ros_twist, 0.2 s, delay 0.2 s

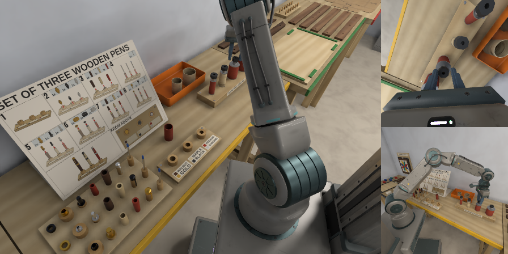R 216 -585 987, 1 0 -100, 99 16 0, 33. Base. Camera 217 312 1495, 12 -67 -73, -97 -23 5

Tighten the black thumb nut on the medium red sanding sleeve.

twist: {linear: {x: 0.001, y: -0.001, z: -0.002}, angular: {x: -0.02, y: 0.02, z: 2.25}}
gripper: {position: 0.033}
cmd_vel: {linear: {x: 0.000, y: 0.000}, angular: {z: 0.00}}
